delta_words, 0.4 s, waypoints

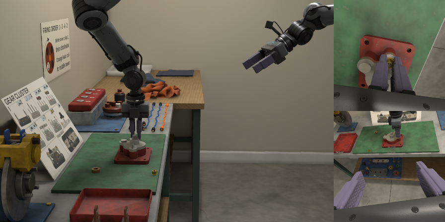R 299 237 1650, -82 55 -15, -17 2 98, 94. L -112 488 1636, 0 100 0, 100 0 -4, 12. Camera 566, 0 23 97, 100 0 0

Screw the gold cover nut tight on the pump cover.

R right 0 L cw 1 open 15
